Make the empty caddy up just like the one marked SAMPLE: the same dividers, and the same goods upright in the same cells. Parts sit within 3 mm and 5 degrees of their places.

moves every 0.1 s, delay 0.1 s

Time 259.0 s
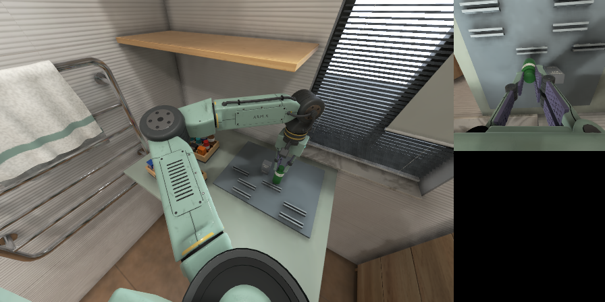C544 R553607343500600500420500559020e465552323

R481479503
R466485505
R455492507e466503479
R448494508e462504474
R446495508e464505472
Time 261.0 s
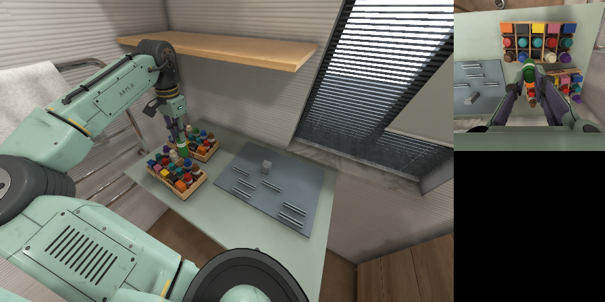C544 R454585359501600500420501560020e425549277

R490528502e494514496
R498526501
R500520500
R500511500
R500503500
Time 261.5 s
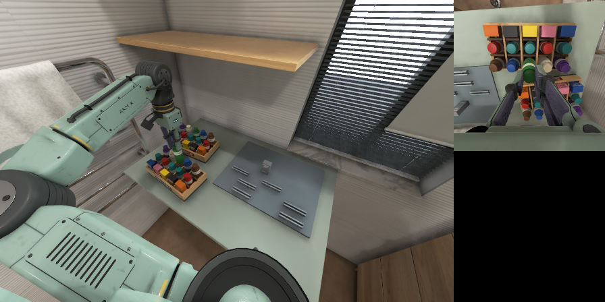C544 R452595359500600500420500560020e423554276

hold
hold
R501506501
R501514501
R501522501
R501525500e497510499
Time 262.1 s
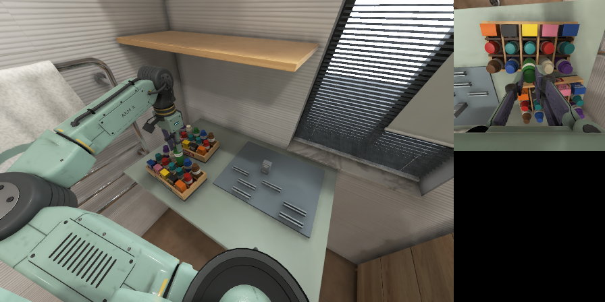C544 R452600360500600500420500560020e422558276

R500523500e497509498
R500517500e498507499
R500509500
hold
R500500500
